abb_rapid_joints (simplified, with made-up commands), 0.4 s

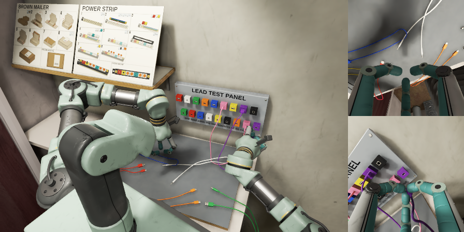R joints 59 17 -69 100 14 -82 -103, 688 -7 181, 97 15 -20, -15 -31 -94, 5, tips 0 -10 133, 10 5 133, -10 5 133. L joints 110 53 -112 115 -110 96 -44, 443 276 142, -1 0 -100, 28 -96 0, 20, tips 0 18 133, 15 -9 132, -16 -9 132. Torso joints 327. Base. Camera -78 -221 799, 65 52 -56, 60 -80 -6
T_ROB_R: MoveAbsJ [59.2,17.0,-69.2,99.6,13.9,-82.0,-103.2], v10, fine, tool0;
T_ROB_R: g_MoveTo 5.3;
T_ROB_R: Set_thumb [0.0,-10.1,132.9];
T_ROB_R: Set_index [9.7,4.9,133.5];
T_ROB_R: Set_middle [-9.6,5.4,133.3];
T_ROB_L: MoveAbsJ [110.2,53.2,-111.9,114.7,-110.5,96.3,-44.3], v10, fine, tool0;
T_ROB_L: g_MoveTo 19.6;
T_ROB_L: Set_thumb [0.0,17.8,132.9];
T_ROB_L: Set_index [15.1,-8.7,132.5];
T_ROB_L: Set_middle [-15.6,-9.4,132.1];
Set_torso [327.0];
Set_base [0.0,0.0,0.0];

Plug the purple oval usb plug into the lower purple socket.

T_ROB_R: MoveAbsJ [52.9,18.1,-59.3,100.8,13.4,-70.6,-88.4], v100, fine, tool0;
T_ROB_R: g_MoveTo 0.0;
T_ROB_R: Set_thumb [0.0,-10.4,133.4];
T_ROB_R: Set_index [-2.2,3.8,126.4];
T_ROB_R: Set_middle [1.4,3.4,126.3];
T_ROB_L: g_MoveTo 19.5;
T_ROB_L: Set_index [15.2,-8.9,132.5];
T_ROB_L: Set_middle [-15.6,-10.0,132.2];
